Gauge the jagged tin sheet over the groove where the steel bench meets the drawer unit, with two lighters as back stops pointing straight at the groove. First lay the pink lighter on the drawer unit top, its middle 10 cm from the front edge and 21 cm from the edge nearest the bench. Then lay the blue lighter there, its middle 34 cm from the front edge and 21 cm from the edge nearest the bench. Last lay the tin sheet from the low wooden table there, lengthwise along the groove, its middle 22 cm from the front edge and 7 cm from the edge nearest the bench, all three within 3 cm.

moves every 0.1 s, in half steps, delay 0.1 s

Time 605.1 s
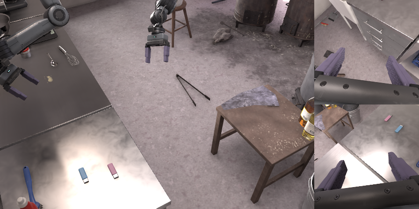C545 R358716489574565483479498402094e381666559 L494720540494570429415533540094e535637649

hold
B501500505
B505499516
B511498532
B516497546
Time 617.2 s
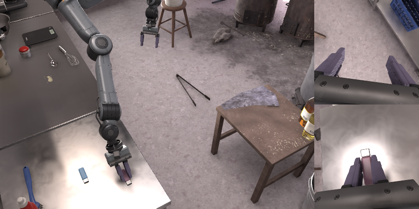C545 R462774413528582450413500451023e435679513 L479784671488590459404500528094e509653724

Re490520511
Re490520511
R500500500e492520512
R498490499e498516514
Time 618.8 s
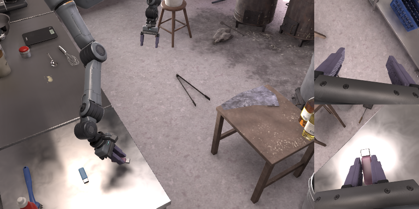C545 R457763431557582500500500400023e423692517 L479784670488590459404500528094e509653724

R483502541501432498500
R481500540501434498500
R479498539500434500500
R481500540500434500500
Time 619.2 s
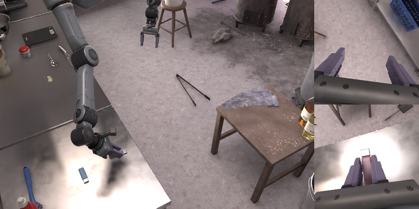C545 R453763440549582529550500414023e416691510 L479784670488590459404500528094e509653724

R479500539502432501500
R478498538502432501500
R476498537501434498500
R476500537501434498500
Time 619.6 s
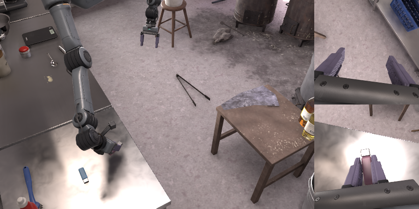C545 R449763448531582548584500445023e412688505 L479784670488590459404500528094e509653724

R477500535500434500500
R476500533500432500500
R476500533500432500500
R477500531500434500500
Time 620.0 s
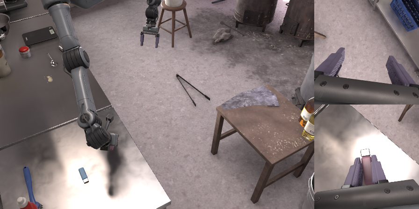C545 R443763455503582557600500495023e411686502 L479784670488590459404500528094e509653724

R478504527502434501500e504504506
R481516522502444501500e501498498
R483530518500456500500e498500499
R489540515500472500500e500492491
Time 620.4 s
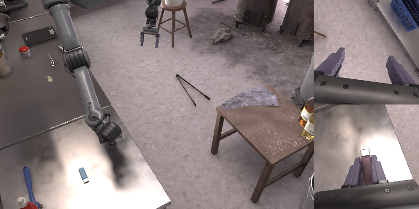C545 R438766461477582553591500540023e412687504 L479784670488590459404500528094e509653724

R496544509
R498532499500498500500
R499518497498500499521
R501508498498500499500
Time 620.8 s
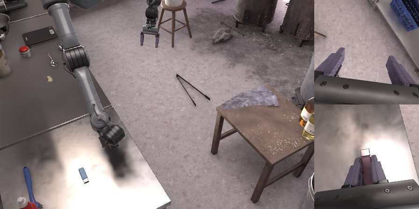C545 R437774462472582550588500548023e413683500 L479784670488590459404500528094e509653724

hold
hold
hold
hold
